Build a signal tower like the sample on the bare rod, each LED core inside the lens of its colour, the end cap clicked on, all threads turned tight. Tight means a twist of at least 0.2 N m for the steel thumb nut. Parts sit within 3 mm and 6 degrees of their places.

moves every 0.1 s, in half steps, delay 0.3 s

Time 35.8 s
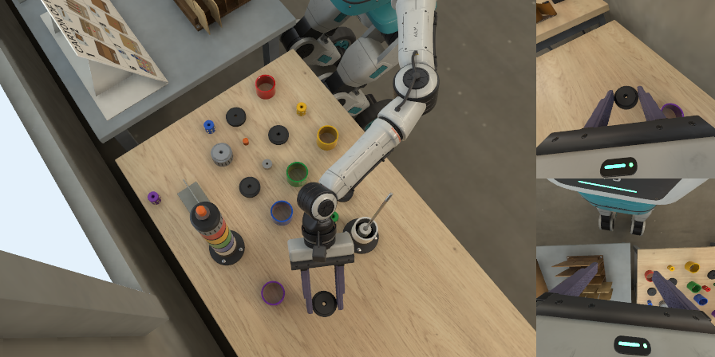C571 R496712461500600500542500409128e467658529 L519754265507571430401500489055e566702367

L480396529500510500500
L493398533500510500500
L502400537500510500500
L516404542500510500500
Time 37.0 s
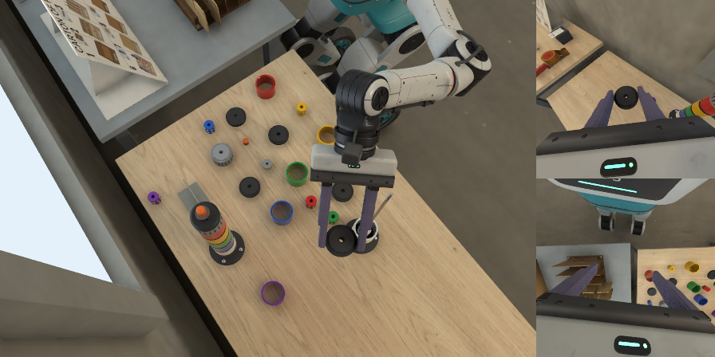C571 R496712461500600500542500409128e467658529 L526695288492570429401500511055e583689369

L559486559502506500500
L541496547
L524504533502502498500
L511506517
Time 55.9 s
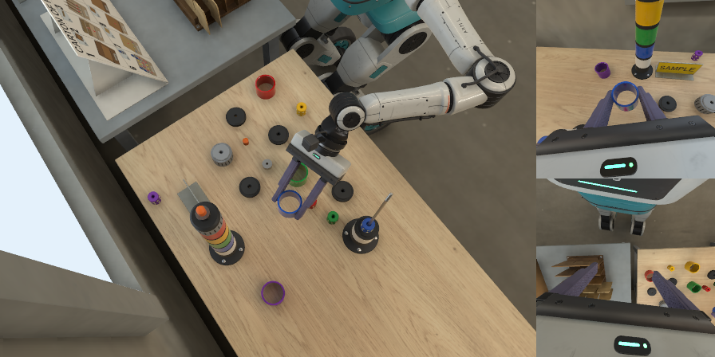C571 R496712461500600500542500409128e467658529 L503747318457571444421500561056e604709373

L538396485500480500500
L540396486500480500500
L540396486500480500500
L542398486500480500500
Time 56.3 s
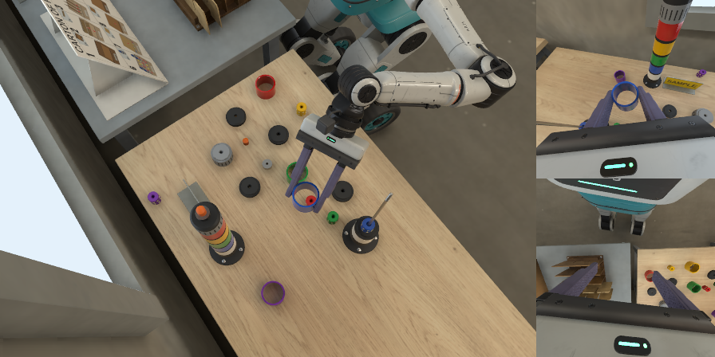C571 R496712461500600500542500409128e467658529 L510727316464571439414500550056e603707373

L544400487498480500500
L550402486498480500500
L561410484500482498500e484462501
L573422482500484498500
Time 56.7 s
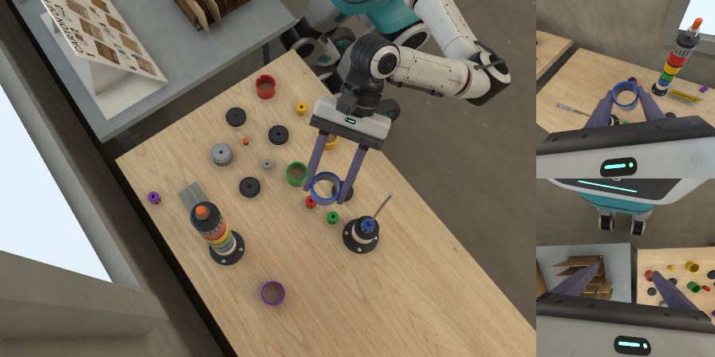C571 R496712461500600500542500409128e467658529 L521702313474571434407499536056e596699370

L584450481498484500500
L583482483498486500500
L565500483498490500500
L541504488500494500500
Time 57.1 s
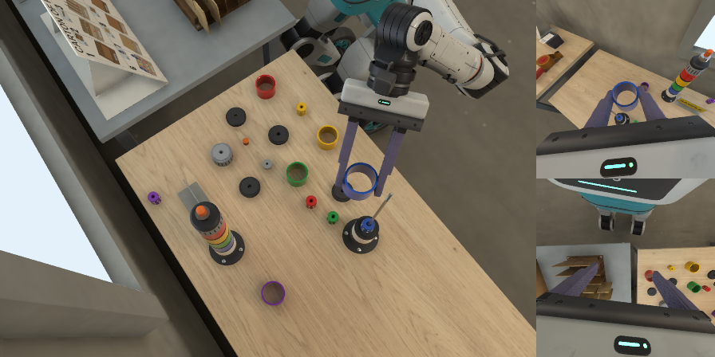C571 R496712461500600500542500409128e467658529 L536685309483571432403500524056e594694371

L519504496
L506502499
hold
hold
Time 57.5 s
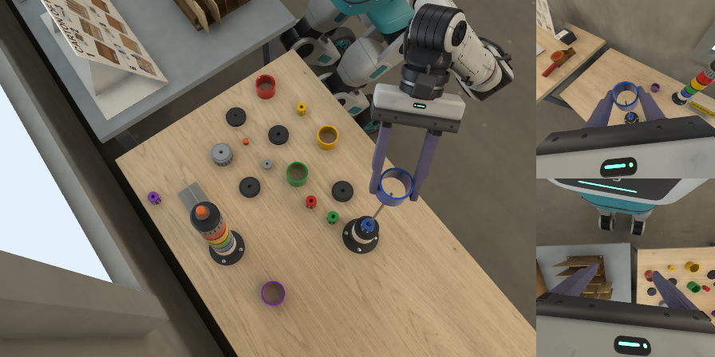C571 R496712461500600500542500409128e467658529 L546686307486571431402500519056e598697371

L498520500
L500542498
L500564498
L500580500500500500500
L500588500
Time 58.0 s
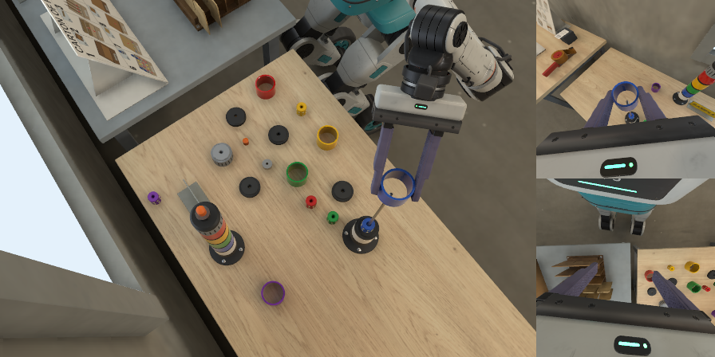C571 R496712461500600500542500409128e467658529 L546687307486571431402500519056e598698371

L500590500
L500590500
L500588500e530542521
L500588500e525540519
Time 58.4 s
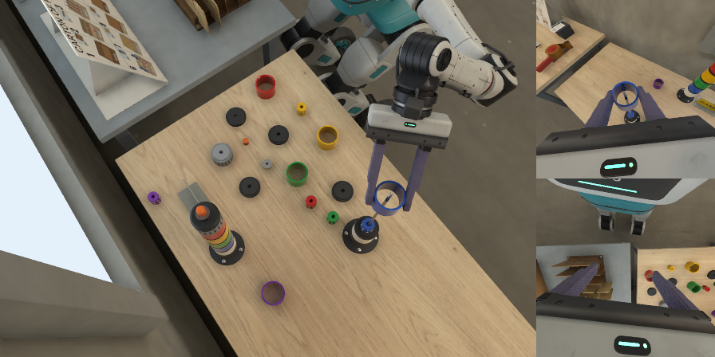C571 R496712461500600500542500409128e467658529 L546703306487570430402500519056e605708374

L500588500e524538521
L500590502e526534524
L500588502e526528524
L500588500e526522524
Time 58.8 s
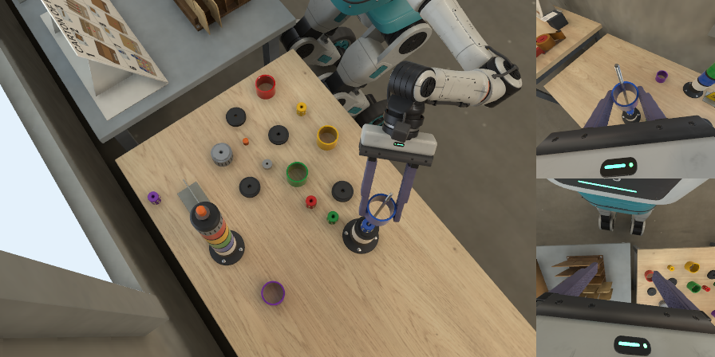C571 R496712461500600500542500409128e467658529 L546725306487571430402500519056e614719379

L500584500e518520520
L500566500
L500550500
L500532500
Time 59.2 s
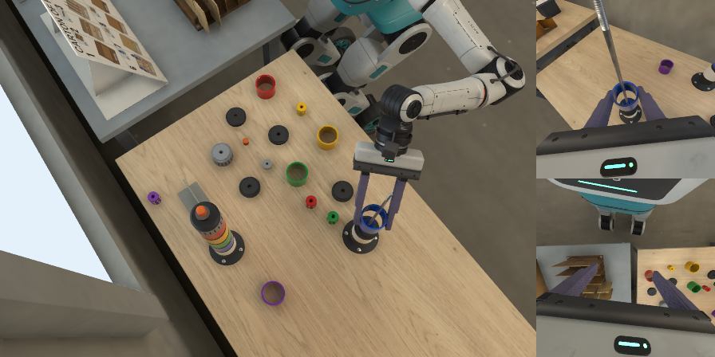C571 R496712461500600500542500409128e467658529 L546745306487571430402500519056e619725384

L500520500500500500519
hold
L500504500
hold
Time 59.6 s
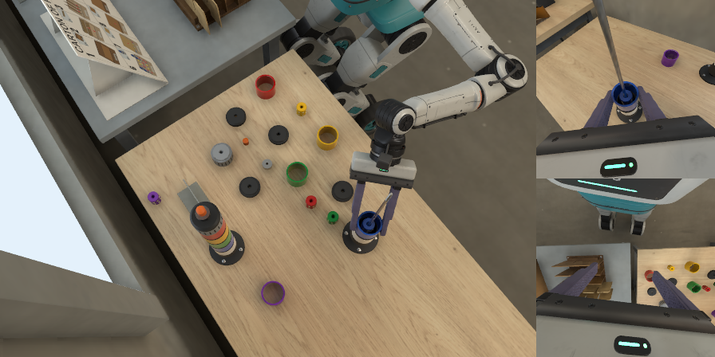C571 R496712461500600500542500409128e467658529 L546755306487571430402500519056e620726386

hold
hold
hold
hold
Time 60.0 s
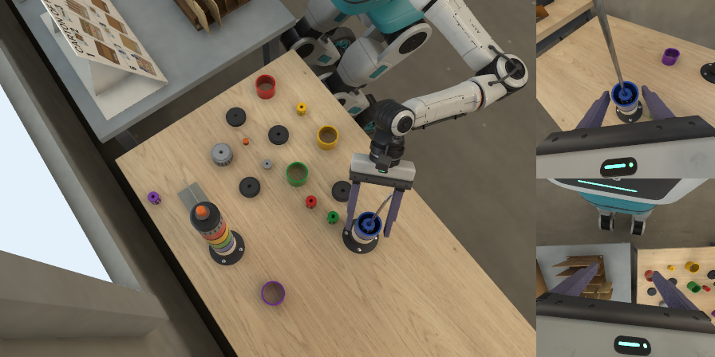C571 R496712461500600500542500409128e467658529 L546756306487571430402500519075e620726386

L504494519
L508488542
L513482566e517522524
L518482581e522528531
L527498579e528528541
L531516568500498498500e528526543
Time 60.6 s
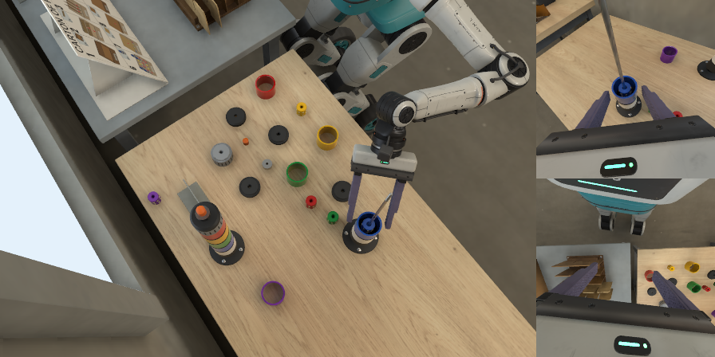C571 R496712461500600500542500409128e467658529 L547754312487570430402500519075e622727388

L524516550
L515508534502498500500
L507502516
hold
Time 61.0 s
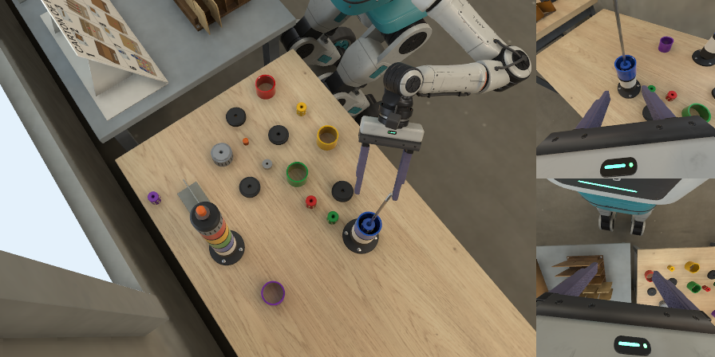C571 R496712461500600500542500409128e467658529 L553754329487570430402500518075e629734398

L500502500
hold
L500500500
R500494500e500494500 L500494500e498496500
R500484500e500484500 L500482500e498486500
R500472500e500472500 L500472500e500472500
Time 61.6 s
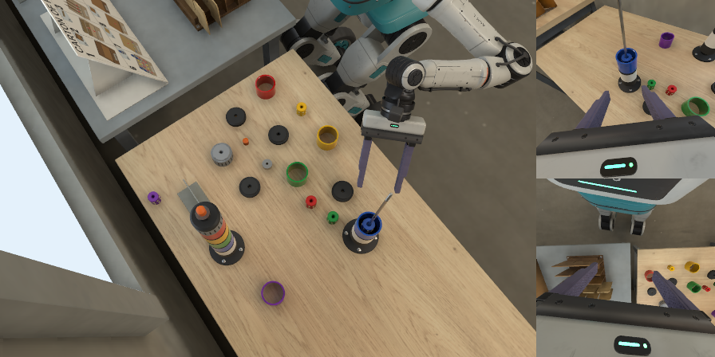C571 R496712461500600500542500409128e467658529 L554755332487571430402500518075e630734399

R500462500e500462500 L500462500e500462500
R500452500e502456500 L500452500e498456498
R500448500e502456498 L500448500e499454496
R500454500e502458498 L500454500e498458498
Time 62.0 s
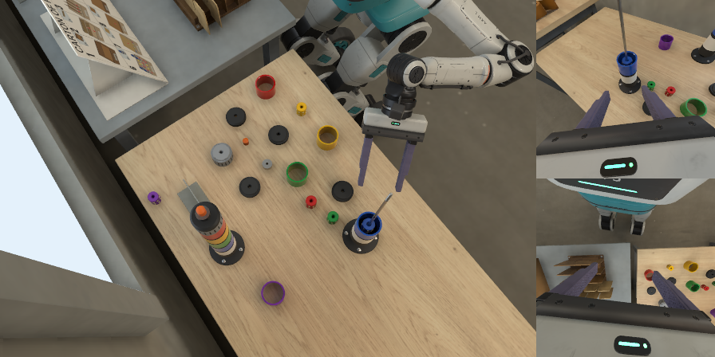C571 R496707461500600500542500409128e467653529 L554750332488571430402500518075e629729399

R500458500e500460500 L500460500e500460500
R500460500e500460500 L500460500e500460500
R500462500e500460500 L500462500e500460500
R500462500e500460500 L500460500e500460500
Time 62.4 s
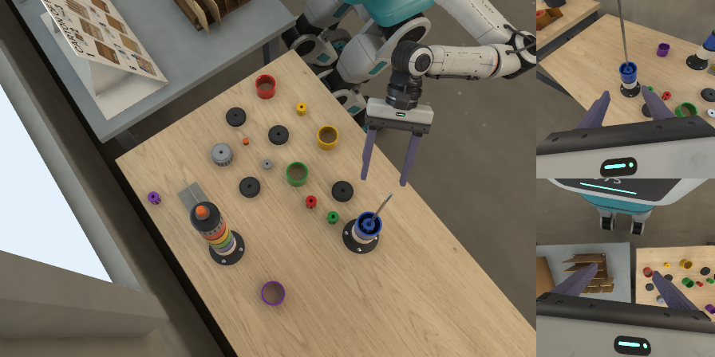C571 R496698461500600500542500409128e468645529 L554740332487571430402500518075e629722398

R500462500e500460500 L500462500e500460500
R500460500e500460500 L500462500e500460500
R500462500e498462500 L500464500e500462502
R500460500e500460500 L500458500e500460500
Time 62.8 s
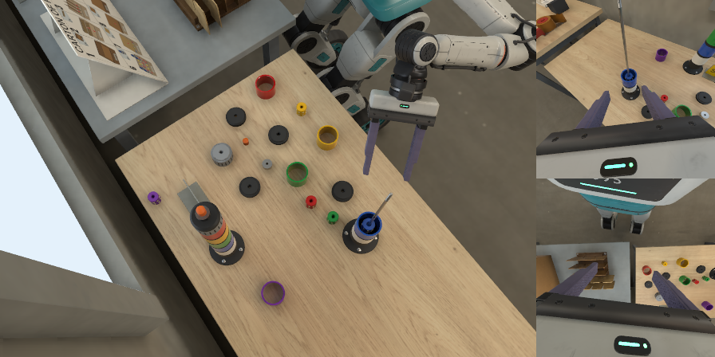C571 R496688461500600500542500409128e468634529 L554730331488571430402500517075e629711398

R500460500e500460500 L500458500e500460500
R500462500e500460500 L500462500e500460500
R500462500e500460500 L500464500e500460500
R500462500e500460500 L500462500e500460500
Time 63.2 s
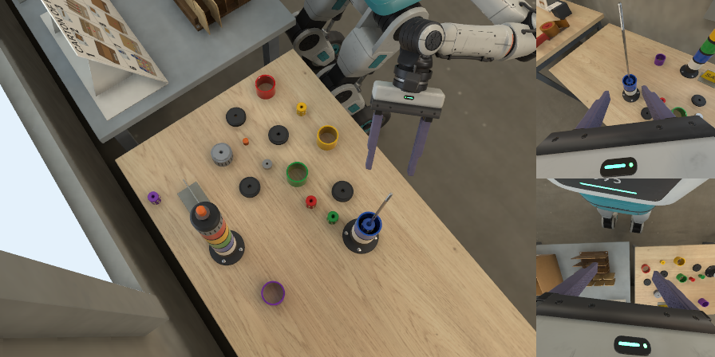C571 R496680461500600500542500409128e467628529 L554723331488571430402500517075e629704398

R500460500e500460500 L500460500e500460500
R500464500e498462500 L500464500e500462502
R500472500e496464499 L500472500e503464505
R500486500e496478499 L500484500e501476504
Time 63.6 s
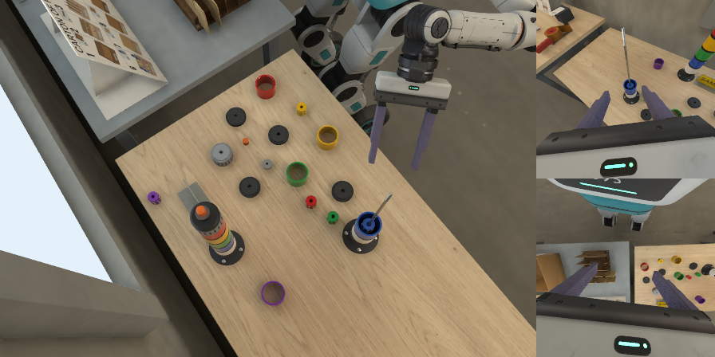C571 R496672461500600500542500409128e468619529 L554714332488571430402500517075e629695398

hold
L500500500
hold
hold
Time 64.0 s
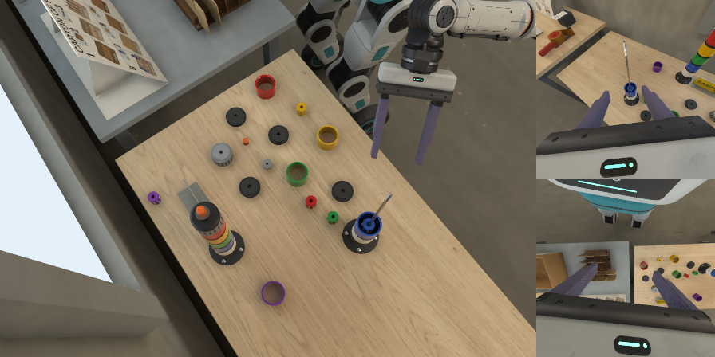C571 R496666461500600500542500409128e467612529 L554708332488571430402500518075e630688399

R500498500
L498508502500498500504
L491528504500496500500
L482554507500492500500
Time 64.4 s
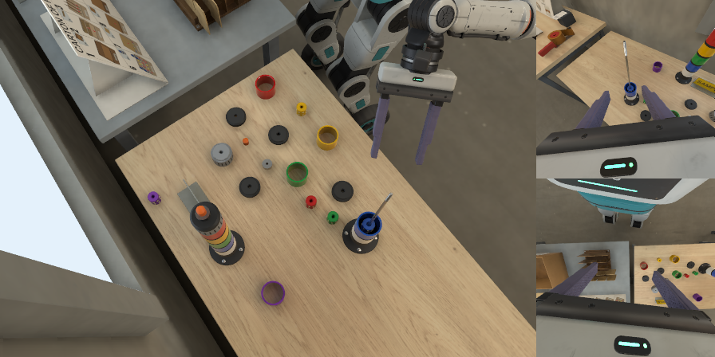C571 R496666461500600500542500409128e467612529 L554708332488571430402500518075e629688399

L473576511500486500500e486466467
L466592515500482500500e473436441
L463598521500480500500e442414416
L463598523500478500500e410412404
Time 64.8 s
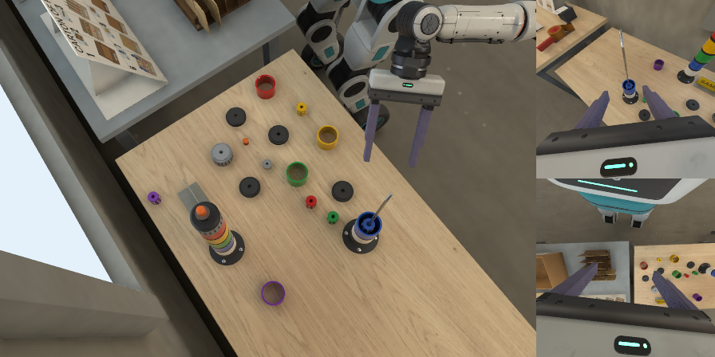C571 R496666461500600500542500409128e467612529 L551719333492571430401500511079e628684395

L465598521502476500500e377422405
L465596519502476502500e355440419
Re500502498 L465598519502478502500e351474441
L468596516502480500500e370512467
